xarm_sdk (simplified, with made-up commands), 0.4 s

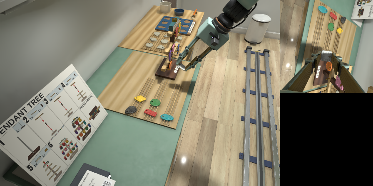R 787 -242 1018, 47 21 -86, 82 25 51, 43. Base. Camera 479 644 1656, 40 -61 -68, -84 -55 0
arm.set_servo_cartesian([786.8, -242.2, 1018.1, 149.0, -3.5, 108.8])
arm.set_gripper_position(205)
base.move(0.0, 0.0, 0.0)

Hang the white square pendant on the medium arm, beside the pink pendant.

arm.set_servo_cartesian([810.0, -335.3, 1048.7, 132.4, -2.7, 104.6])
arm.set_gripper_position(183)
base.move(0.0, -0.2, 0.0)
